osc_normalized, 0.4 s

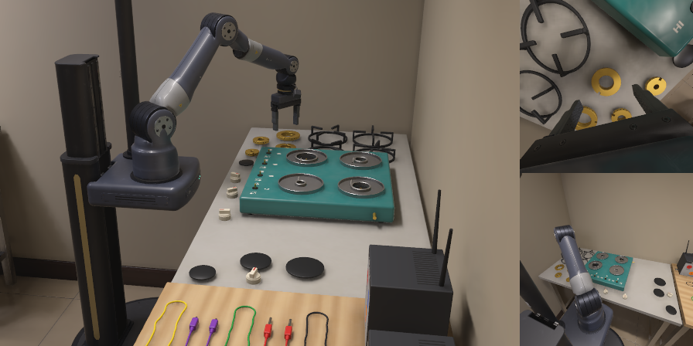R 422 437 946, 0 0 -100, -64 -77 0, 94. Base. Camera 650 -1717 1650, -14 91 -38, 99 15 0

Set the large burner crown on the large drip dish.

[0.003, 0.000, -0.187, 0.000, 0.000, 0.000, -0.70, 0.000, 0.000, 0.000]
